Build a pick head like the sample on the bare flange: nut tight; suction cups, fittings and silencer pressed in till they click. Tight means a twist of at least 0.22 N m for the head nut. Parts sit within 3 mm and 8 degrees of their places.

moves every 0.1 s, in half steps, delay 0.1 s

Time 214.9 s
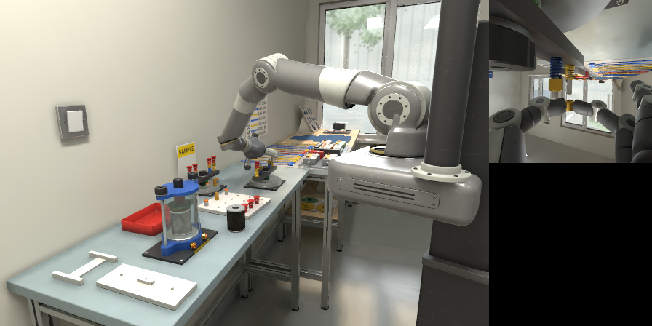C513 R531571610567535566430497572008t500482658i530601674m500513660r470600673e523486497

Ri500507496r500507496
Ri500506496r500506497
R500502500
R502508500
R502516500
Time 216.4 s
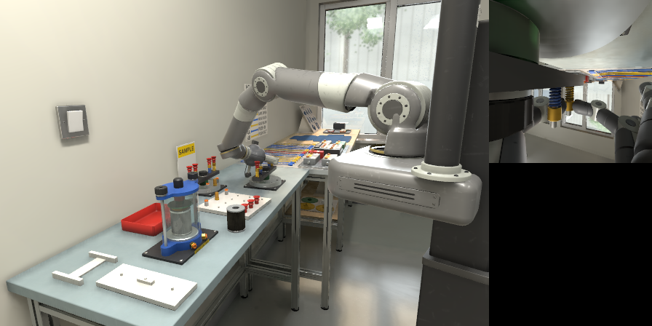C513 R531579611567534566430498572008t500482658i530611667m500513661r470610668e523492499

Rt500498500m500502500
Rt500497500m500503500
Rt500496500m500505500
Rt500493500i500504497m500509500r500504497
Rt500496500i500509494m500507500r500509494
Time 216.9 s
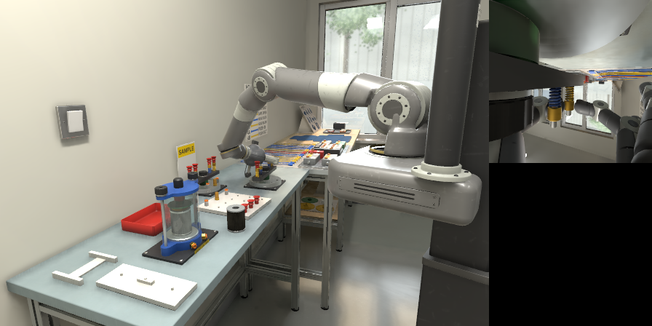C513 R531578611567534566430498572015t500479659i530611667m500517661r470610668e523492499

Rt500497499i500510492r500511492
Ri500509493r500509493
Rr500505495
R500492500i500504497m500500499r500503497
R500476500r500502498
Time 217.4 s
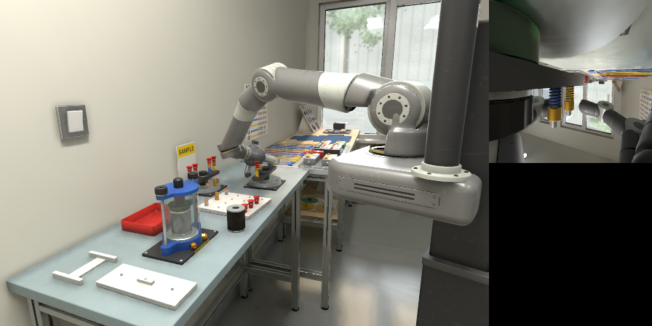C513 R531578611567534566430498572024t500475657i530623658m500523661r470622659e523492499

R500462500r500502499
R502452499
R502456499
R500468500
R500482500
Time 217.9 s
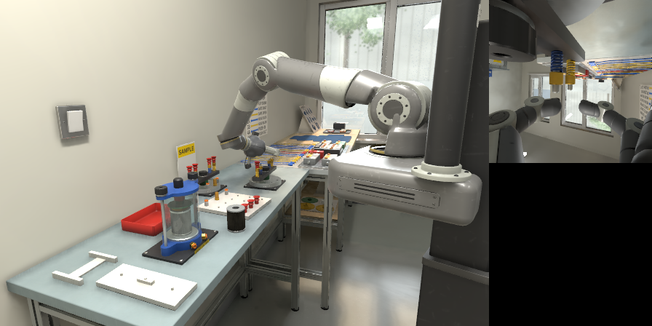C513 R531569610567535566430498571024t500475658i530624657m500522660r470625657e524484497

hold
R500498500
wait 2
Rt500498503m500503503
Rt500485513m500517513
Rt500460521m500541520
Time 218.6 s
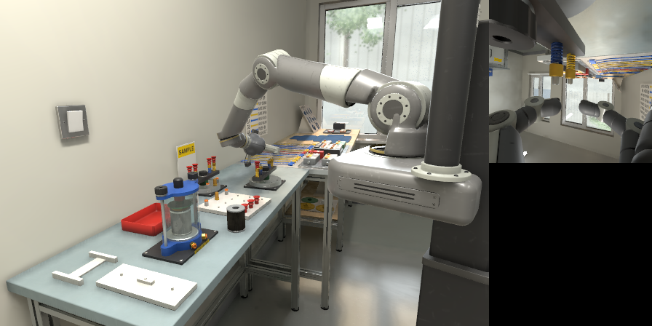C513 R531566610567534566430498572025t500475658i530624657m500522660r470625657e524483497

Rt500447517m500555515
Rt500449506m500548505
Rm500530498
Rt500483496
hold
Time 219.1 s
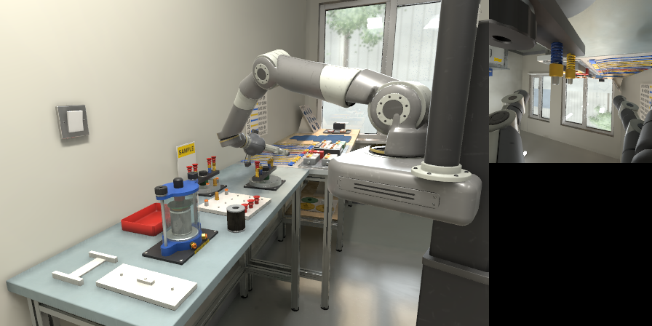C513 R531566610567534566430498572141t500419679i530624657m500583680r470625657e524483497

hold
R499490498500500502500t500506500m500491500
R498478491t500511500m500487500
R495470478495500505500t500511499
R493468463491500510500t500509499m500490499
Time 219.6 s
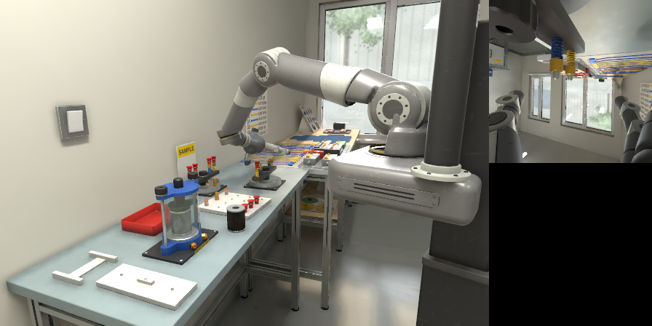C513 R530564610566535566430497572144t500415677i530624657m500582679r470625657e524480496

R491468448488502515500t500507499m500490499
R488474435483502518500t500506500m500489500
R484480426480502522500t500506500m500488500
R483484421479502524500t500507500m500488500
R485488422479502524500t500508500m500488500e546430481
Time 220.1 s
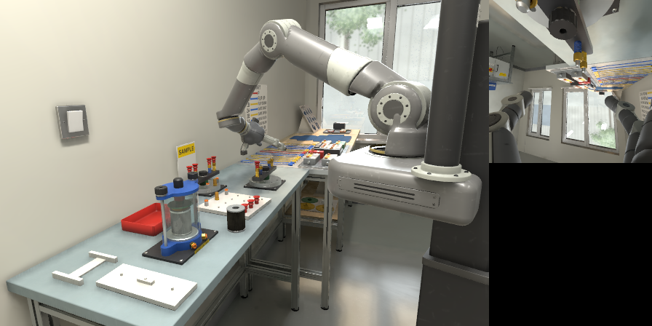C513 R527557594560552560431496572116t500426676i530624657m500566678r470625657e530460489

R484492424478502521500t500508500m500488500e550440484
R485496422478504521500t500508500m500488500
R485500422478504523500t500509500m500488500
R483502421478502523500t500509500m500488500
R485504422478502523500t500510500m500488500
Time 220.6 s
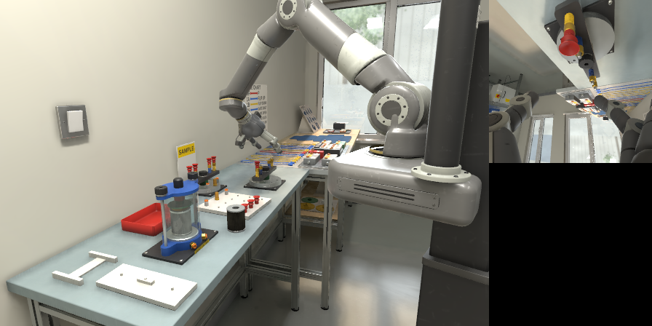C513 R523556575549572549432496573090t500436676i530624657m500549678r470625657e542443483

R484508424478502523500t500510500m500488500
R484510424478502523500t500509500m500488500
R484514424478502523500t500511500m500495500
R484516424478502523500t500511500m500495500
R486520424480502522500t500512500m500498500
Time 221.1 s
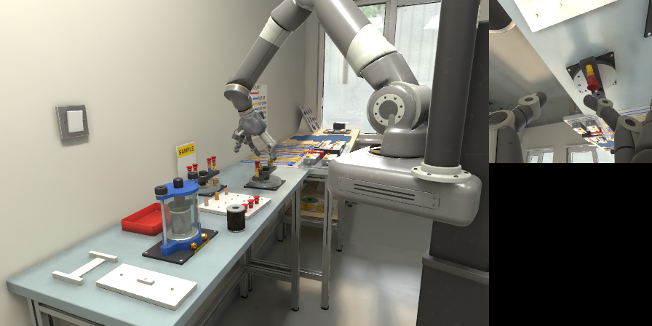C513 R518558551530590532433496574057t500450676i530624657m500531678r470625657e554433478

R486524426480502522500t500512500
R483528428478502523500
R485532430478502521500t500503499i500498501m500494499r500499501
R488538433480500520500t500504499i500500499m500499500r500500499
R489544439482500520500i500501499m500498499r500499500
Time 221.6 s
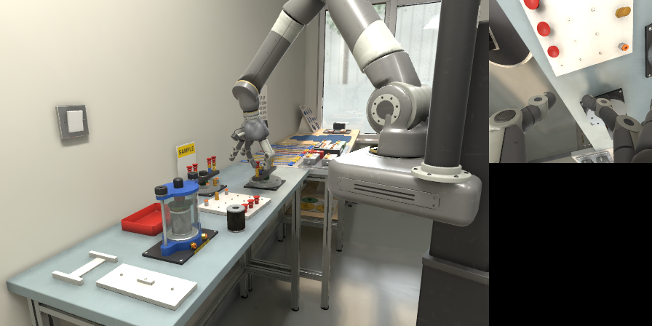C513 R514564532513598516435496576042t500464676i530624657m500529678r470625657e561429476

R490546450485502517500t500506499i500497503m500495499r500498502
R493548463489502512500t500501500i500501500m500501500r500503497
R496544476492500508500t500502500i500498502m500498500r500503497
R495536486495500505500i500502498m500504501r500505496e499516529
R500526494r500503497
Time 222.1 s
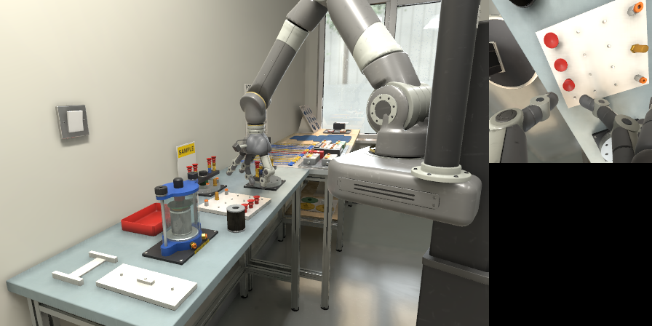C513 R511577518500600503435497576034t500468675i530624658m500525677r470620661e563431481

R500518500500500502500
R500510498m500502500r500505496
Rr500505496
hold
hold
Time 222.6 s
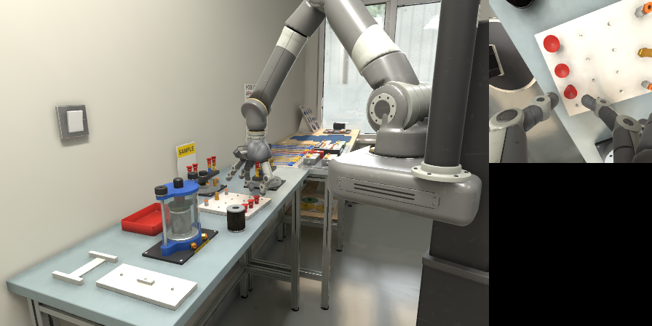C513 R510582517498600502435497576036t500469675i530625657m500528678r470622660e562434484

R498510501
R498522501
R500532500
R502534500
R500526500
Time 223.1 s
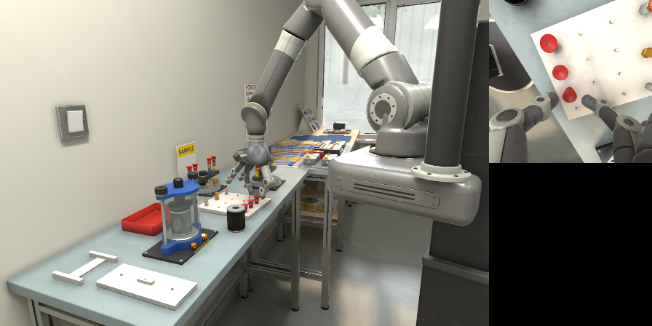C513 R510586517498600502435497576036t500469675i530625657m500528678r470625657e560436487

R500518500
R500508500
hold
hold
Rt500503500m500496500
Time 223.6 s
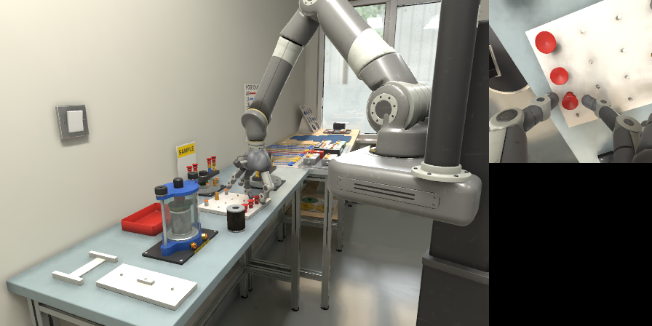C513 R510590517498600502435497576036t500469675i530625657m500528678r470625657e558438488

Rt500504500m500495500
hold
Rt500504500m500495500
Rt500504500m500495500
Rt500504500
Rt500504500m500495500
